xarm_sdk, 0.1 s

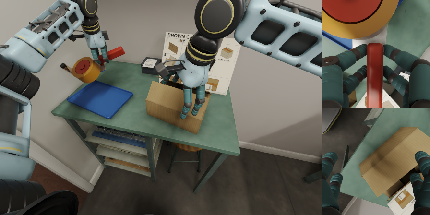R 428 70 261, 14 23 -96, 71 65 26, 109, tips 19 -62 131, 19 62 131, -19 62 131, -19 -63 131. L 599 460 239, 25 19 -95, 79 53 32, 15, tips 19 14 130, 19 -17 131, -19 -17 131, -19 14 130. Base. Head 18 46. Camera 132 28 513, 66 22 -72, 31 -95 0
right.set_servo_cartesian([428.0, 69.6, 260.8, 164.6, -4.3, 133.4])
right.set_gripper_position(826)
right.move_thumb(18.9, -62.2, 131.1)
right.move_index(18.6, 62.5, 131.4)
right.move_middle(-18.6, 62.2, 131.4)
right.move_ring(-18.6, -62.5, 131.3)
left.set_servo_cartesian([598.7, 460.3, 239.1, 161.5, -0.8, 124.3])
left.set_gripper_position(112)
left.move_thumb(18.7, 14.1, 130.1)
left.move_index(18.6, -16.8, 130.9)
left.move_middle(-18.6, -16.5, 131.0)
left.move_ring(-18.6, 14.3, 130.2)
base.move(0.0, 0.0, 0.0)
head.move(18.2, 45.5)

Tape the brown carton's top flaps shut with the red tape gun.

right.set_servo_cartesian([432.2, 71.9, 260.1, 163.7, -5.2, 131.7])
right.set_gripper_position(829)
right.move_thumb(18.9, -62.3, 131.0)
right.move_index(18.6, 62.9, 131.2)
right.move_middle(-18.6, 62.6, 131.2)
right.move_ring(-18.6, -62.5, 131.2)
left.set_servo_cartesian([601.1, 455.0, 246.3, 161.0, 0.4, 125.3])
left.set_gripper_position(0)
left.move_thumb(18.4, -16.1, 112.9)
left.move_index(18.6, 28.1, 95.0)
left.move_middle(-18.6, 27.9, 96.2)
left.move_ring(-18.6, -28.4, 96.7)
base.move(0.2, 0.2, 0.0)
